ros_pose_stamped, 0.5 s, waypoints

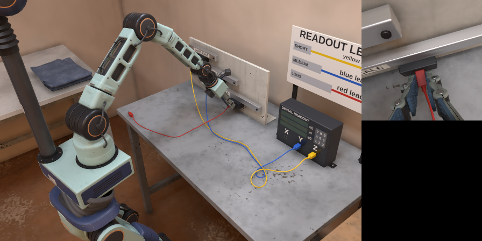R 711 -64 65, 54 -12 -83, -22 -98 0, 16. Base. Camera -382 -889 919, 56 60 -56, 69 -72 -8
pose: {position: {x: 0.7114, y: -0.0644, z: 0.0651}, orientation: {x: 0.952, y: -0.106, z: 0.286, w: 0.030}}
gripper: {position: 0.0160}
base: {forward: 0.0000, left: 0.0000, turn_left: 0.000}

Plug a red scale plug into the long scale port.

pose: {position: {x: 0.7086, y: -0.0643, z: 0.0649}, orientation: {x: 0.951, y: -0.106, z: 0.290, w: 0.031}}
gripper: {position: 0.0302}
base: {forward: 0.0003, left: -0.0001, turn_left: 0.000}
